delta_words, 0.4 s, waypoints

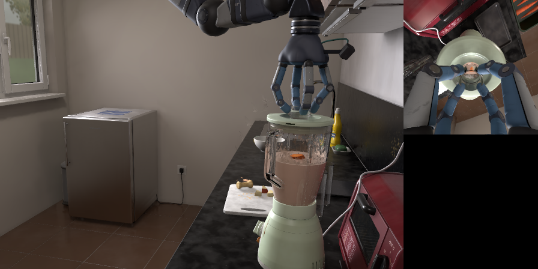R 215 93 773, 0 100 0, -100 0 2, 39, tips 0 -27 146, 29 0 146, 0 27 146, -27 0 146. Base. Camera 1271, 0 20 98, 100 -1 0

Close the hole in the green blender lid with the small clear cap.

R left 1 down 3 away 1 tipaway 0 close 15t500513495i482499493m499480492r517501493
